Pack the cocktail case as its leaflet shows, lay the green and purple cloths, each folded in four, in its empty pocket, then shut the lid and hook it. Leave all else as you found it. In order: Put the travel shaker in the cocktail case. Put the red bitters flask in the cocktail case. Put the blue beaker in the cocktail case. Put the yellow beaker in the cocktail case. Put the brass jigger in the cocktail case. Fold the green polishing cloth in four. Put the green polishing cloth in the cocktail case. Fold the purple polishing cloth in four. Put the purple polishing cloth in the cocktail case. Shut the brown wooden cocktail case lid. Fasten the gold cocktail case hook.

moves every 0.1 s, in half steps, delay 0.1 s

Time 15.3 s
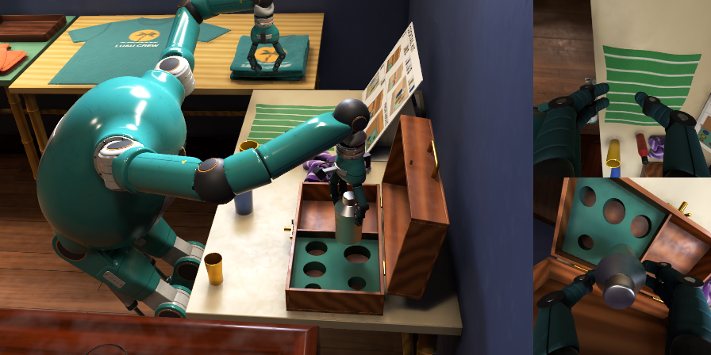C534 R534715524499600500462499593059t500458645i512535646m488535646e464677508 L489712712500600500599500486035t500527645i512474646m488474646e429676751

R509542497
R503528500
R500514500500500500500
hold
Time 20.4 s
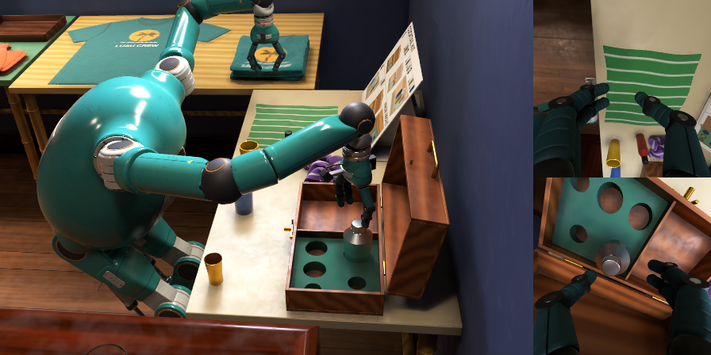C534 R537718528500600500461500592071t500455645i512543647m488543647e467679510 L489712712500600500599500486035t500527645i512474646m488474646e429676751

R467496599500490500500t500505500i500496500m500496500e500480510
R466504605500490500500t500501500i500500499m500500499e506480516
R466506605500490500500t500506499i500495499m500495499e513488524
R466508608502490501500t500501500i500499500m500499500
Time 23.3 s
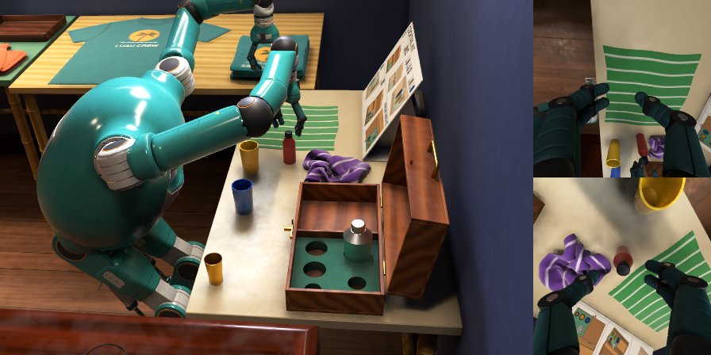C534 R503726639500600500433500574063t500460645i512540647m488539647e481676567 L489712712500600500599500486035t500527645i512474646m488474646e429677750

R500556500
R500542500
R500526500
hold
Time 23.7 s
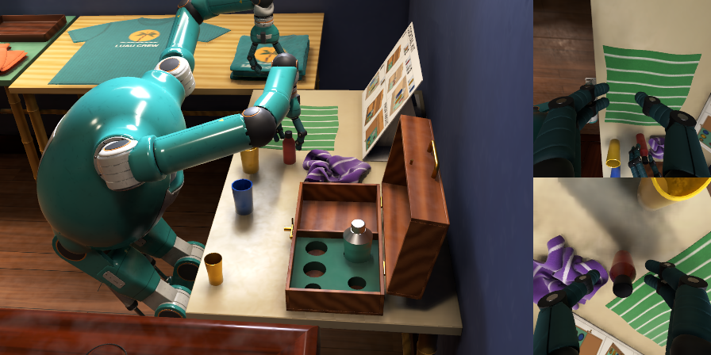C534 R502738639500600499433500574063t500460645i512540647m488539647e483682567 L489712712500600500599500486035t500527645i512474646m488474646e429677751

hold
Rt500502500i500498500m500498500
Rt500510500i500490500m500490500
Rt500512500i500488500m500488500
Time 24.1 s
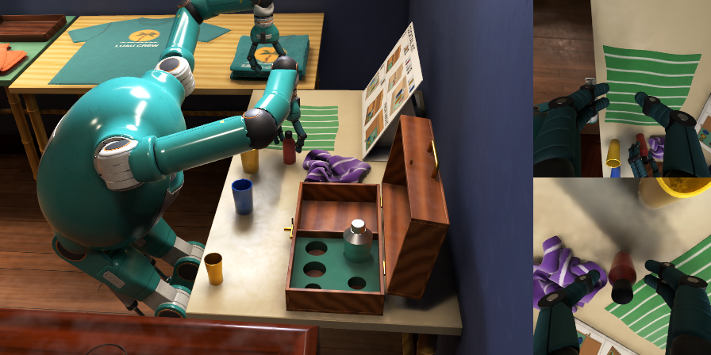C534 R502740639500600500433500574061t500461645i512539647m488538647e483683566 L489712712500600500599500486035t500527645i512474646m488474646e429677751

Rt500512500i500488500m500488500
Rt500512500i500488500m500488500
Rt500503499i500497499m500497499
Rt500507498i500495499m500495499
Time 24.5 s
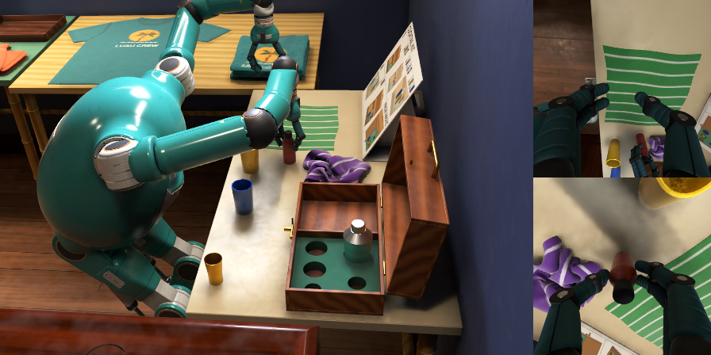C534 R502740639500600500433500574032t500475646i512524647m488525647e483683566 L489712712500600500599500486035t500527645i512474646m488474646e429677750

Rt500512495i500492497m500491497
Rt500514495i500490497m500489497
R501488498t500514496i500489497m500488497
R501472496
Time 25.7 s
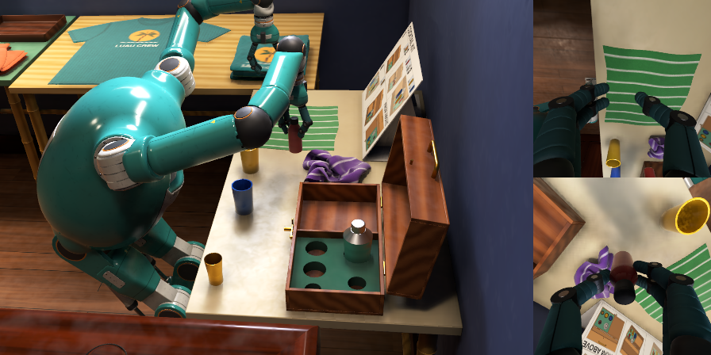C534 R507717617500600500433500574029t500477645i512523646m488524646e481673551 L489712712500600500599500486035t500527645i512474646m488474646e429677750

R526480396500500500500
R524482395
R524482395e469482425
R526480396e465474434
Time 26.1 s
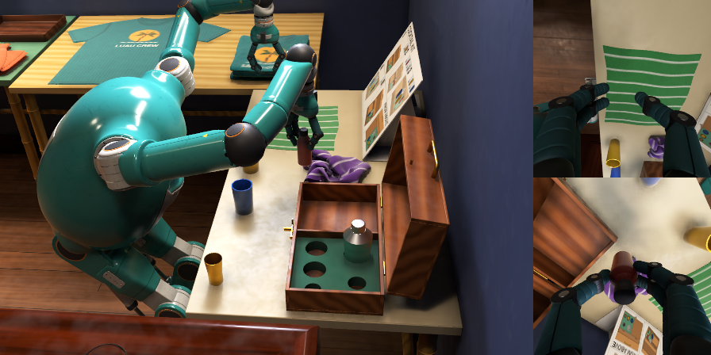C534 R512714597500600500433500574029t500477645i512523646m488524646e477673533 L489712712500600500599500486035t500527645i512474646m488474646e429677751

R526478396e466484440
R526482396
R526480396
R525480398e468490456
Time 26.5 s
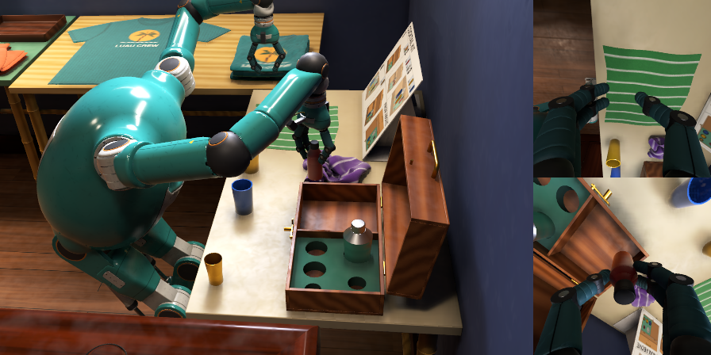C534 R518709572500600500433500574029t500477645i512523646m488524646e469670519 L489712712500600500599500486035t500527645i512474646m488474646e429677751

R524480395500500500500e466480462
R524478395
R526480396
R526482396
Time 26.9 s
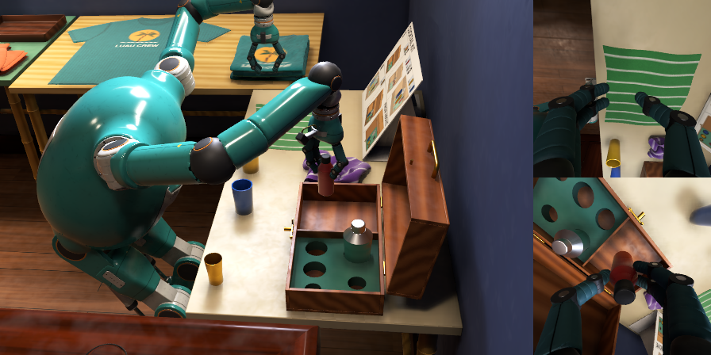C534 R523705549500600501433500574029t500477645i512523646m488524646e463667511 L489712712500600500599500486035t500527645i512474646m488474646e429676751

R526484396
R526486396500500500500
R525494398
R524508402
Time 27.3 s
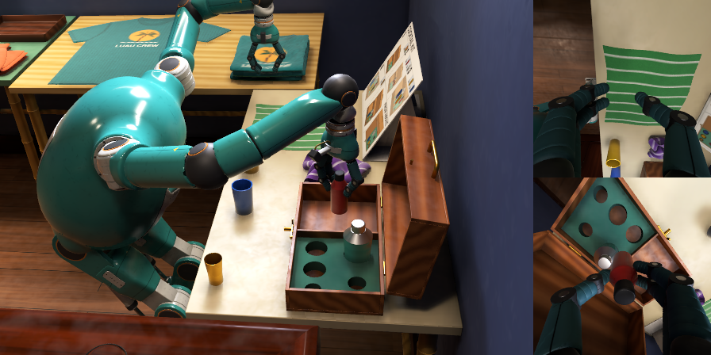C534 R528702529500600501433499574029t500477645i512523646m488524646e460668507 L489712712500600500599500486035t500527645i512474646m488474646e429676751

R524530409
R521552417
R518566432
R514574444
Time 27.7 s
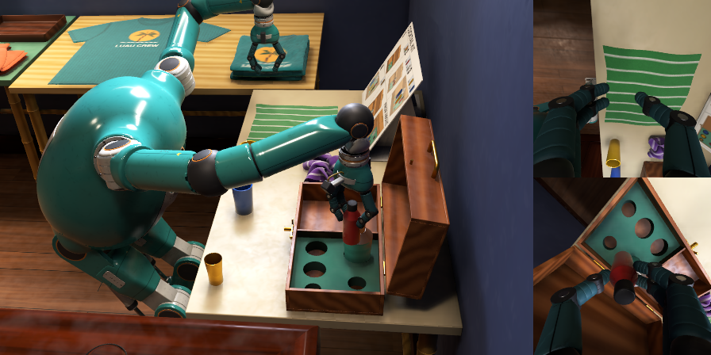C534 R533708509500600501433499574029t500477645i512523646m488524646e461672506 L489712712500600500599500486035t500527645i512474646m488474646e429676751

R511570464
R505564479
R503550492
R501534498
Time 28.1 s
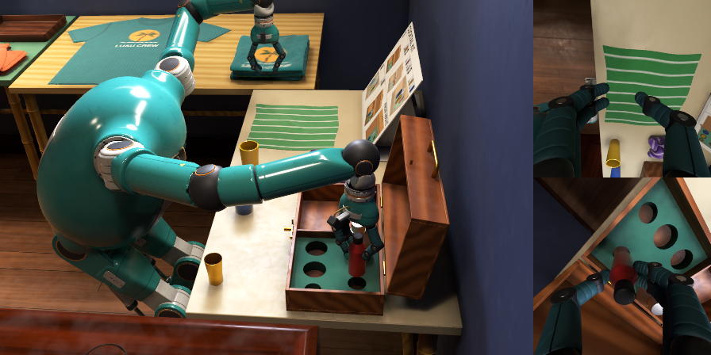C534 R535723501500600501433499574029t500477645i512523646m488524646e461679503 L489712712500600500599500486035t500527645i512474646m488474646e429676750

R500518503
R499506502
hold
hold
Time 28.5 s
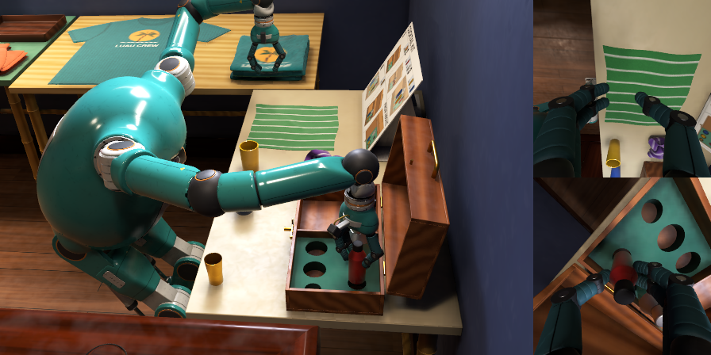C534 R535728500500600501433500574029t500477645i512523646m488524646e460681502 L489712712500600500599500486035t500527645i512474646m488474646e429676751

hold
R500500500
R501504498
R501508498
R501510498
R501510498
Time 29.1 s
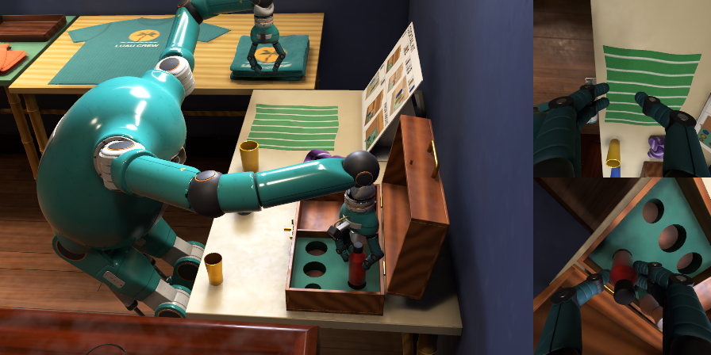C534 R535729500500600501433500574029t500477645i512523646m488524646e460681502 L489712712500600500599500486035t500527645i512474646m488474646e429676751

R501512498
R500512500
R500510500
R500510500
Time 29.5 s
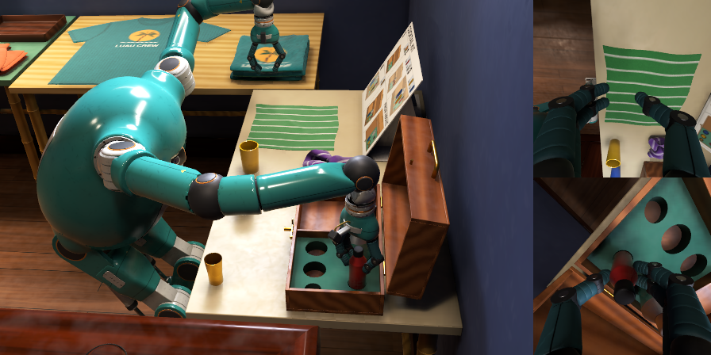C534 R535732500500600501433500574029t500477645i512523646m488524646e460683502 L489712712500600500599500486035t500527645i512474646m488474646e429676751

R500510500
R500510500
R498510499
R500512500
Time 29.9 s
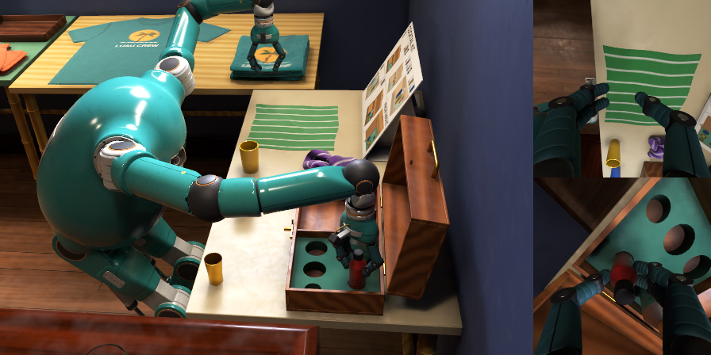C534 R535734500500600501433500574029t500477645i512523646m488524646e460684501 L489712712500600500599500486035t500527645i512474646m488474646e429676751

R500510500
R500510500
R500510500
R500510500
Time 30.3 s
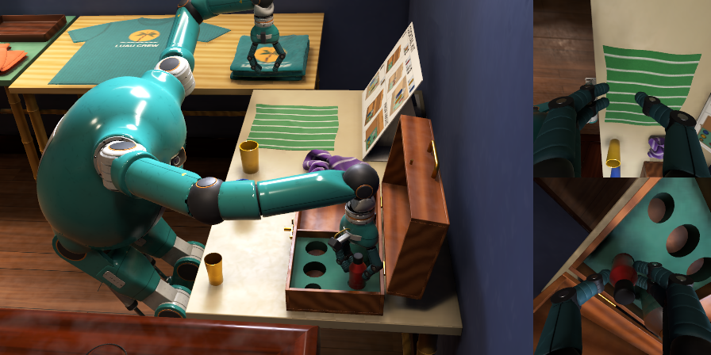C534 R535737500500600501433500574029t500477645i512523646m488524646e460685501 L489712712500600500599500486035t500527645i512474646m488474646e429676750

R500510500
R500510500
R500510500
hold
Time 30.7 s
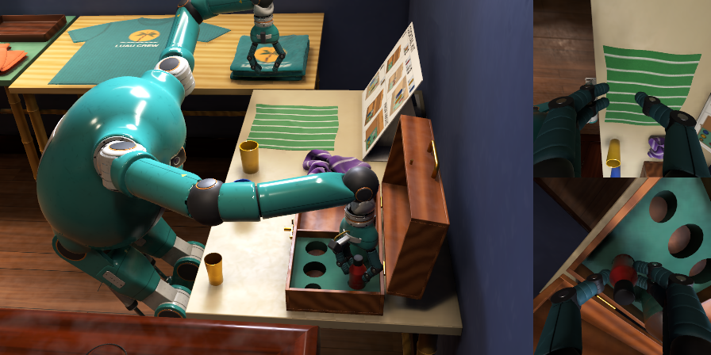C534 R535738500501600501433500574029t500477645i512523646m488524646e460685500 L489712712500600500599500486035t500527645i512474646m488474646e429676750

R500500500
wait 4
Rt500508498i500494499m500494499
Rt500501500i500499500m500499500
Rt500499500i500501500m500501500
Rt500498500i500503500m500503500
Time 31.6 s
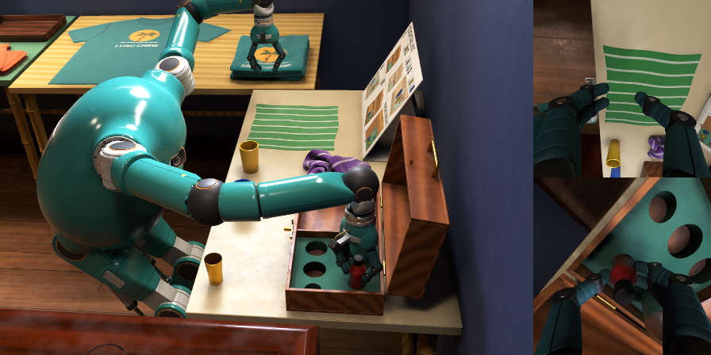C534 R535738500500600501433500574032t500475645i512524646m488525647e460685500 L489712712500600500599500486035t500527645i512474646m488474646e429676751

Rt500497500i500504500m500504500
Rt500493500i500507500m500507500
Rt500493500i500506500
hold
Ri500502500
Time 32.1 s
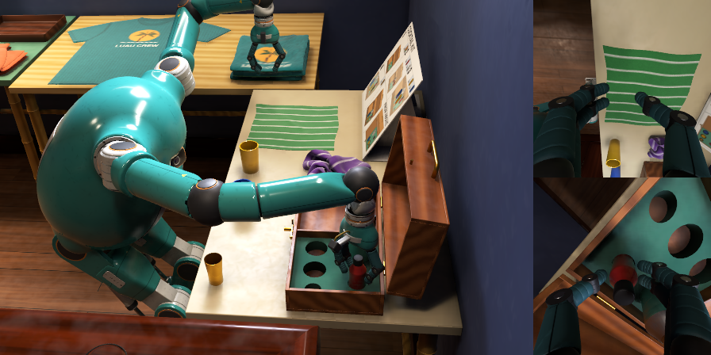C534 R535738500500600501433500574044t500469645i512530646m488531647e460685500 L489712712500600500599500486035t500527645i512474646m488474646e429676751

Rt500499500
R500492500
R500478500
R499454502i500501500
R498428503
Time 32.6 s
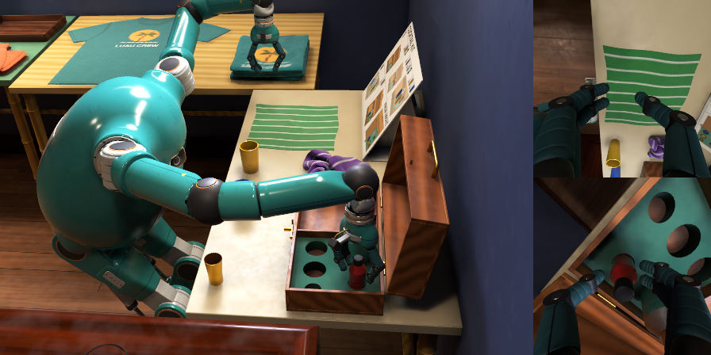C534 R535736500500600501433500574048t500467645i512532646m488532647e460685501 L489712712500600500599500486035t500527645i512474646m488474646e429676750

R488416514t500492500i500508500m500507500
R474422531500498500500t500484500i500516500m500516500
R459440549500496500500m500514500
R445466569500494500500i500509500
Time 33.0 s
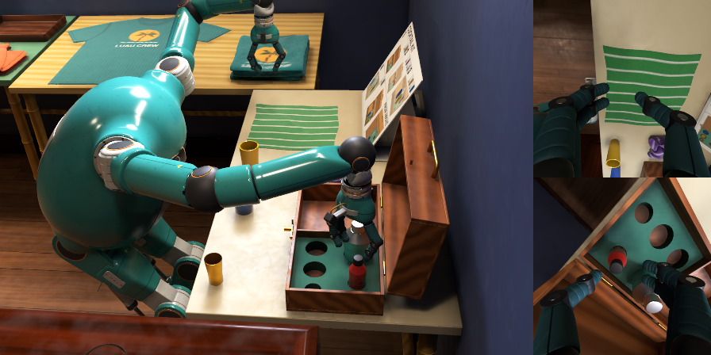C534 R532720503501600501433500574062t500460645i512539647m488539647e459678501 L489712712500600500599500486035t500527645i512474646m488474646e429676751

R435488579500494500500
R432500584500496500500
R431506586499496502500
R429512587500494503500
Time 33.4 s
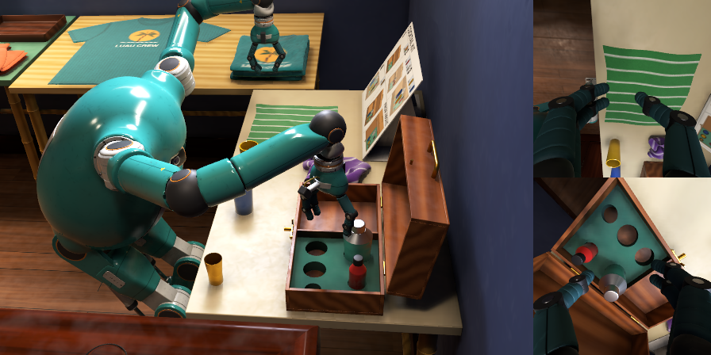C534 R521716517501600500430501571079t500451645i512548647m488547647e450675495 L489712712500600500599500486035t500527645i512474646m488474646e429676751

R431516586502494501500e481492489
R431518586502494501500
R429516587
R431518588502496501500
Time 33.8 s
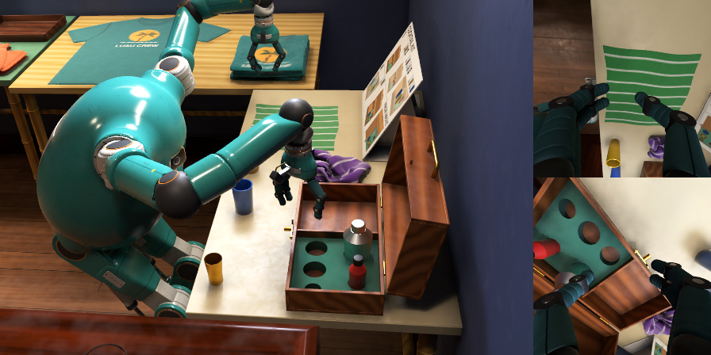C534 R507718536501600500427501569079t500451645i512548647m488547647e446674493 L489712712500600500599500486035t500527645i512474646m488474646e429676751

R432518587502494501500
R432518587502494501500
R432518587502494501500e526488525
R432518587502494501500
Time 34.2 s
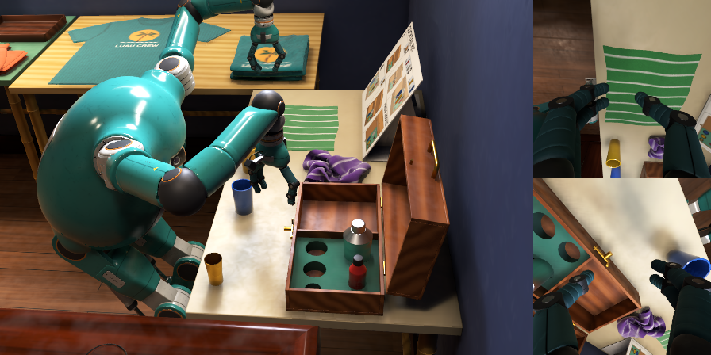C534 R490722557501600500425501566079t500451645i512548647m488547647e449673495 L489712712500600500599500486035t500527645i512474646m488474646e429676751

R433516582500494503500
R435514579
R445514569502496501500
R460510550
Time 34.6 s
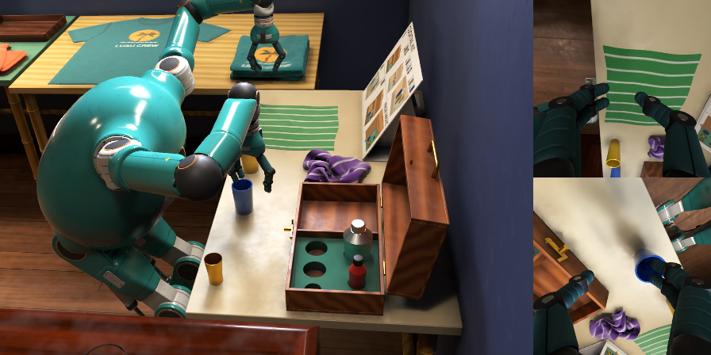C534 R476725575500600499422501563079t500451645i512548647m488547647e457671503 L489712712500600500599500486035t500527645i512474646m488474646e429676751

R477506530
hold
R499500502
hold
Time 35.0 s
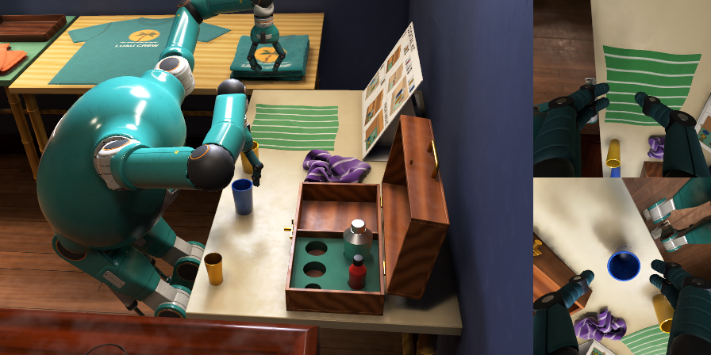C534 R470727582500600500421500562079t500451645i512548647m488547647e461670508 L489712712500600500599500486035t500527645i512474646m488474646e429676750

R500500500500498500500
hold
R500500500500500500500
R500504500
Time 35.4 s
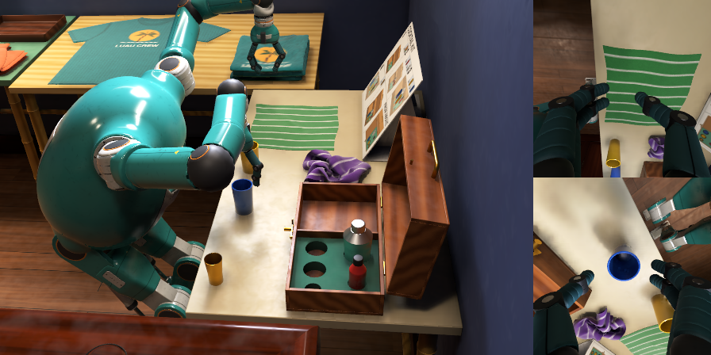C534 R470727582500600500421500561079t500451645i512548647m488547647e461670508 L489712712500600500599500486035t500527645i512474646m488474646e429676751

R499512502
R499522504
R499534504
R499538502e506512502
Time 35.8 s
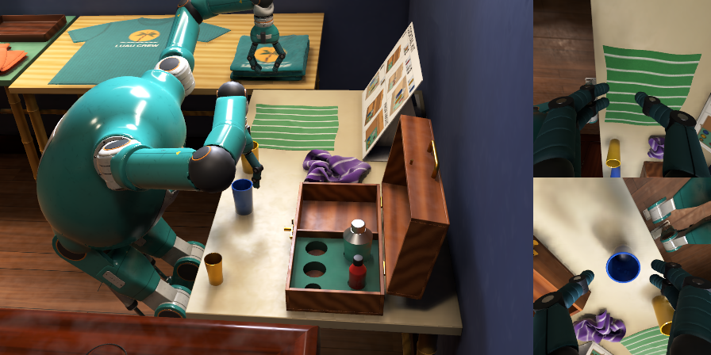C534 R470729583500600500421500561079t500451645i512548647m488547647e462671508 L489712712500600500599500486035t500527645i512474646m488474646e429676751

R500530500
R500518500
hold
R500502500
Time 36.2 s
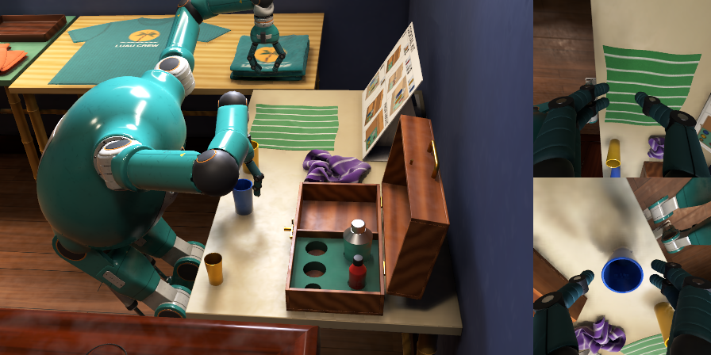C534 R470736583500600500421500561079t500451645i512548647m488547647e463673508 L489712712500600500599500486035t500527645i512474646m488474646e429676750

Rt500505500i500496500m500497500
Rt500513500i500488500m500489500
Ri500488500m500488500
Rt500511500i500488500m500488500
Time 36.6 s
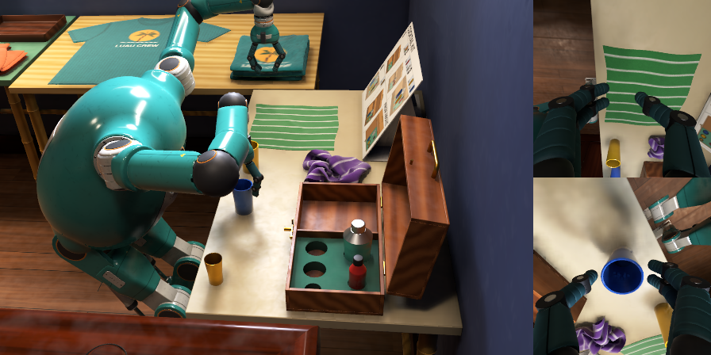C534 R470736583500600500421500561065t500459645i512541647m488541647e463673508 L489712712500600500599500486035t500527645i512474646m488474646e429676751

Ri500493500
Ri500497500m500497500
Rt500509498i500494499m500494499
Rt500514497i500490498m500490498
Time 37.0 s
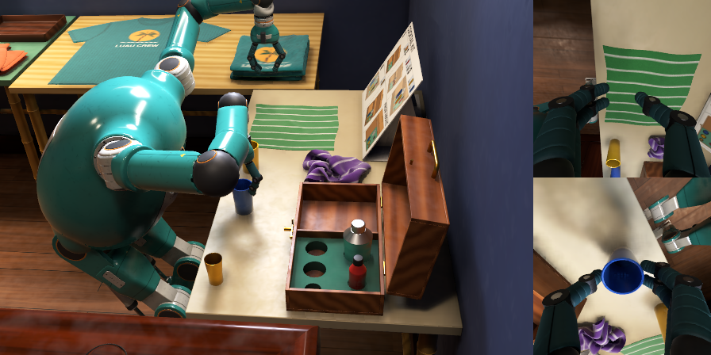C534 R470736583500600500421500561050t500466646i512533647m488534647e463673508 L489712712500600500599500486035t500527645i512474646m488474646e429676751

R500498500t500514497i500489498m500489498
R501488498t500515496i500487497m500487497
R506474495t500515496m500487497
R518456481
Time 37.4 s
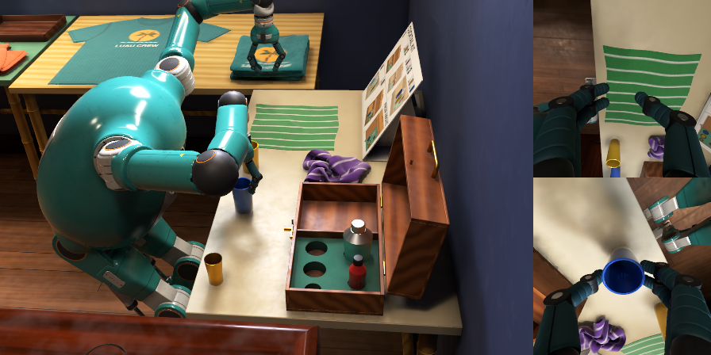C534 R470734583500600500421500561047t500468645i512532646m488532646e463673508 L489712712500600500599500486035t500527645i512474646m488474646e429676751

R530444465
R544444448
R555448436
R561450430
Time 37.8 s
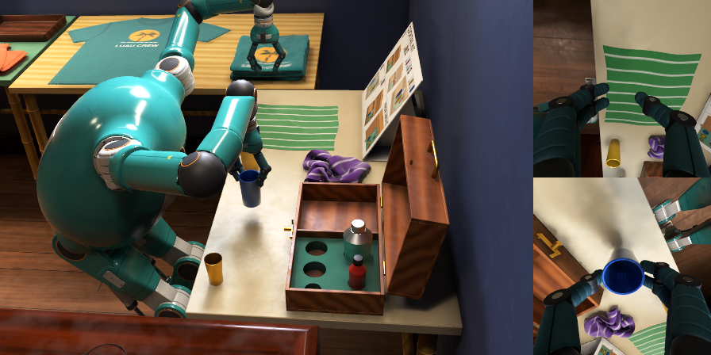C534 R477723574500600500421500561047t500468645i512532646m488532646e457670503 L489712712500600500599500486035t500527645i512474646m488474646e429676751

R562454429
R562466429
R563476427e481502485
R565488424e486504488
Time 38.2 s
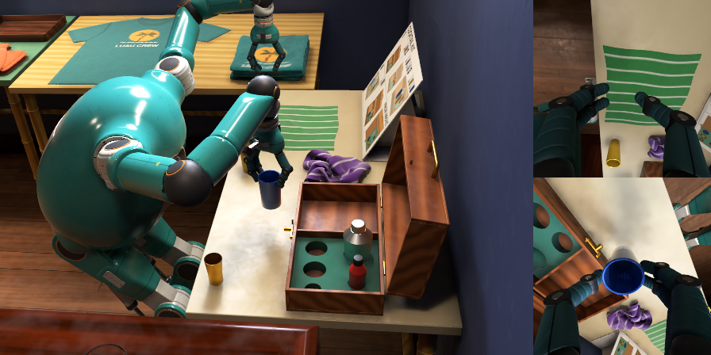C534 R489715560500600501421500561047t500468645i512532646m488532646e451671497 L489712712500600500599500486035t500527645i512474646m488474646e429676751

R569494421e491506492
R569500421
R568500423
R560508432
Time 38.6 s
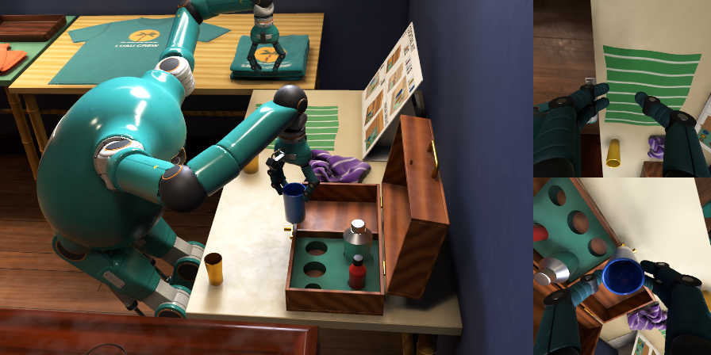C534 R503714544500600501421500561047t500468645i512532646m488532646e448672495 L489712712500600500599500486035t500527645i512474646m488474646e429677750

R549518444
R531532466
R517544483
R506540495
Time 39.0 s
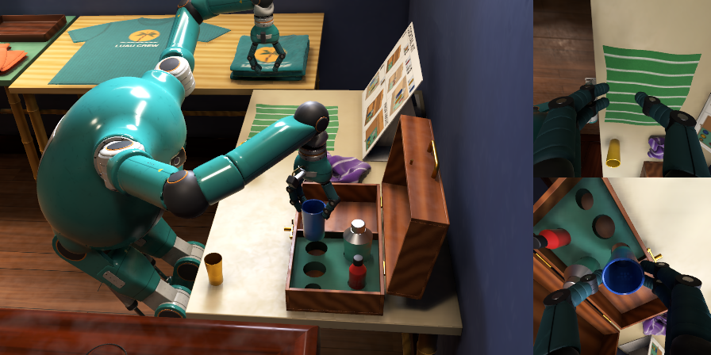C534 R514717531500600500421500561047t500468645i512532646m488532646e450675495 L489712712500600500599500486035t500527645i512474646m488474646e429677750

R501528498
R499514502500500500500
hold
hold
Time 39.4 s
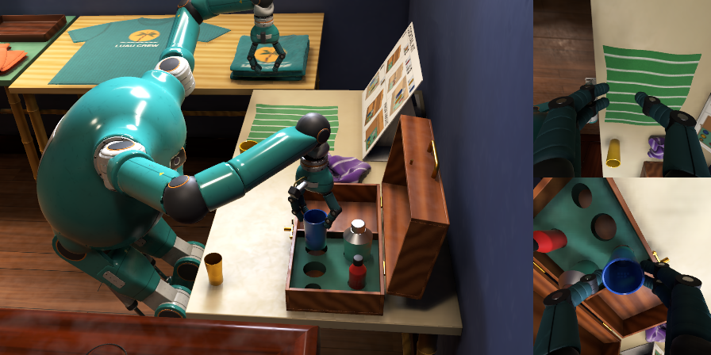C534 R514724530500600500421500561047t500468645i512532646m488532646e450678494 L489712712500600500599500486035t500527645i512474646m488474646e429677751

hold
R502500501
R502504501
R502508501
R502510501
R502510501
